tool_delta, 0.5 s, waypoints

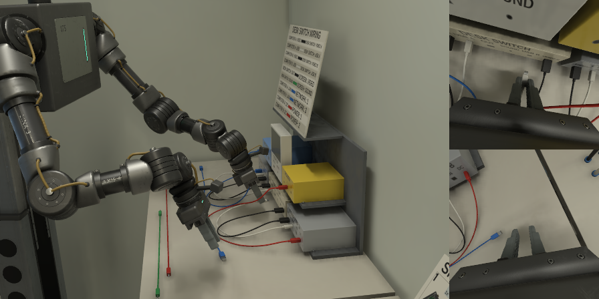R -53 577 1103, 42 91 -4, -10 0 -100, 22. L 88 623 1472, 42 91 6, 12 1 -99, 11. Base. Camera 1486, -1 29 96, 100 5 0

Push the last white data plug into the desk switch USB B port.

R500500500500500500500 L521501529498500500489 B500500500
